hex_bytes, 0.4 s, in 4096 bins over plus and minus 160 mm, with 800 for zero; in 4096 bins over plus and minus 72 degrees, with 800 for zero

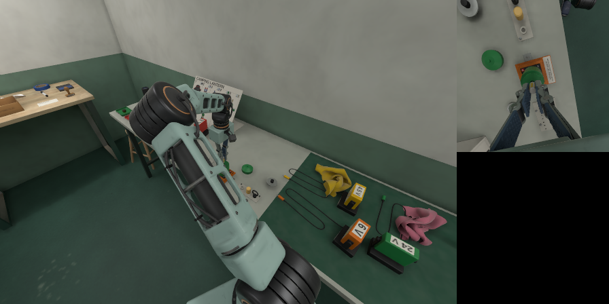R -27 573 607, 1 100 1, -66 1 -75, 12. Base. Camera 691, 0 66 75, 100 0 0

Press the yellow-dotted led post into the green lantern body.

804804849800800800FF8800800800
